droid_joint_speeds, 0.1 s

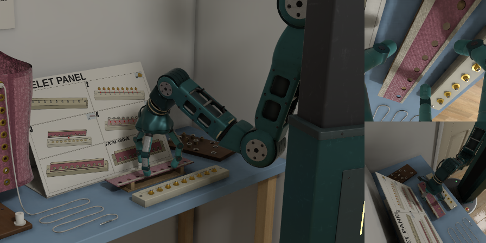R joints -41 7 116 -13 -85 -163, 382 231 799, 0 0 -100, -93 -36 0, 87, tips 0 -52 153, 45 26 153, -45 26 152. Torso joints 617. Base. Camera -1028 729 1391, 88 -36 -30, -37 -93 3

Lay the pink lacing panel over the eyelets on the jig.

[0.00, -0.05, -0.10, 0.00, 0.15, 0.03, 0.41, 0.000, 0.000, 0.000, 0.000, 0.000, 0.000, 0.000, 0.000, 0.000, 0.000, 0.000, 0.000, 0.00]
